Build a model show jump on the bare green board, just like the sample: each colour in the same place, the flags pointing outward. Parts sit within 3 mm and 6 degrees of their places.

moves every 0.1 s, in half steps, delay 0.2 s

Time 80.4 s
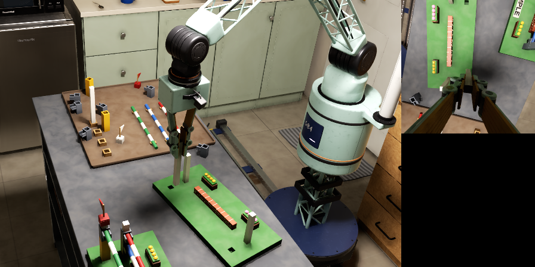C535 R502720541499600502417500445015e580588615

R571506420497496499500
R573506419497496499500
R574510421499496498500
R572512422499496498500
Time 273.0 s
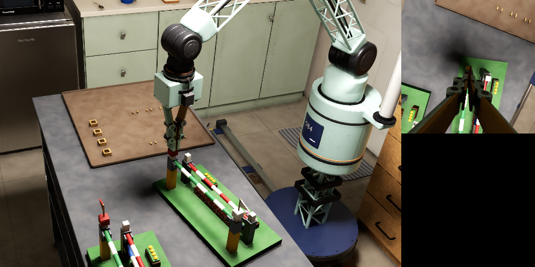C535 R493726561499600500580500560003e574585626

R500500500
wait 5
R500502500500500500514
R500502500500500500507
hold
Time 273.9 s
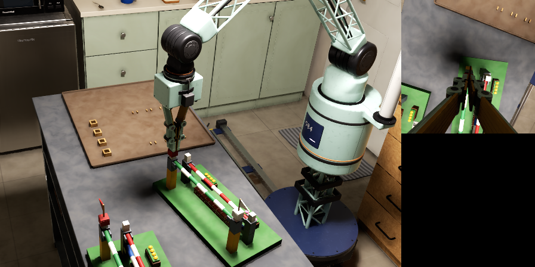C535 R493726560499600500580501560003e574585626

R500500500
R500498500
R500486500
R500470500
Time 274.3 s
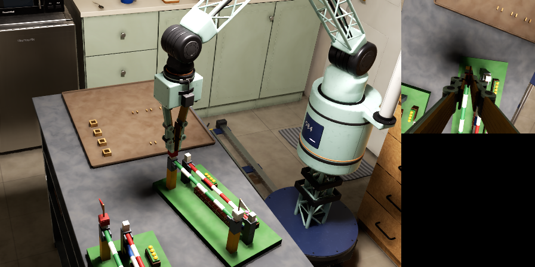C535 R493726560499600500580501560013e574585626

R500452500
R500442500
R503444503
R509452505499500498540
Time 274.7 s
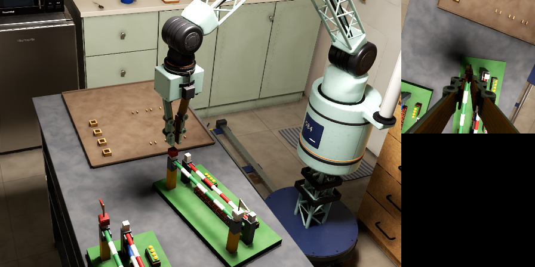C535 R493719560499600500580501560013e576583628

R522462517499500498540
R538466530500500500540
R551474540500500500540
R554484543502500499537
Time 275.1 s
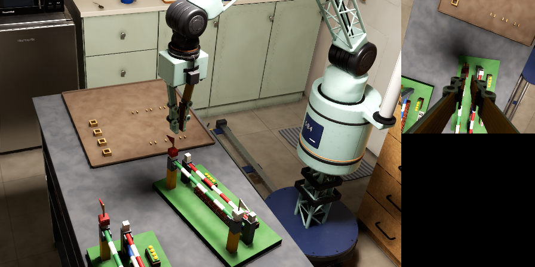C535 R497709563499600499580501560017e580578632

R548490539
R538492530
R526494522
R517496515
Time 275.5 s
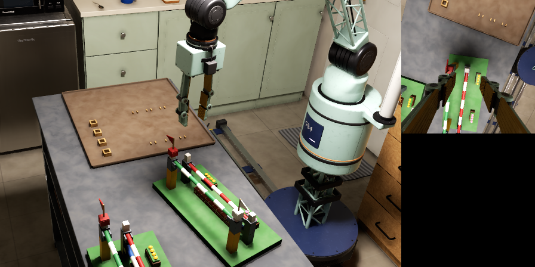C535 R508705572498600499580502560060e590568639

R509498507
R503500501501500497500
R500500500
hold
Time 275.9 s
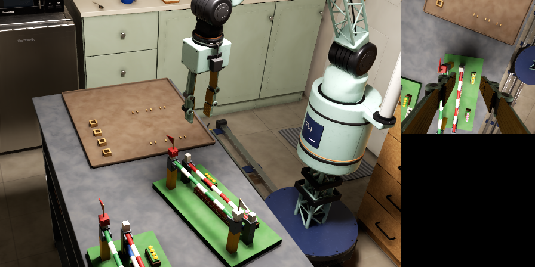C535 R511704574499600499580501560060e593566642

hold
hold
hold
hold
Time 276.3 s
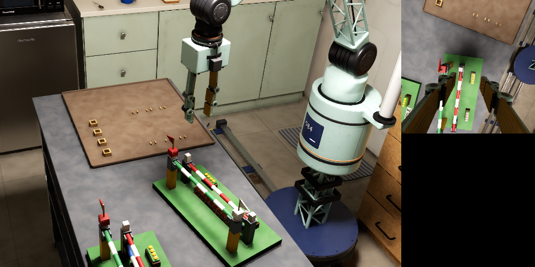C535 R511704575499600500580501560060e593566642

hold
hold
hold
hold
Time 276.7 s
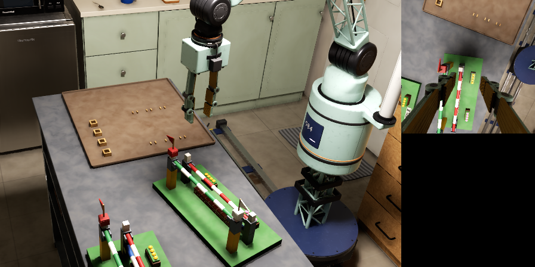C535 R511704575499600500580501560060e593566642

hold
hold
hold
hold
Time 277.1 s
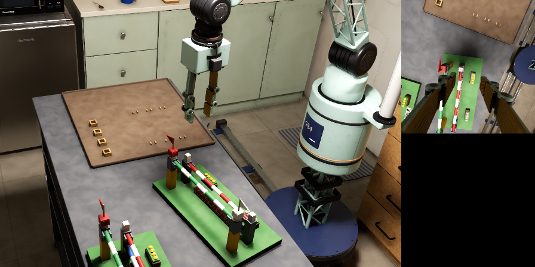C535 R511704575499600500580501560060e593566642

done
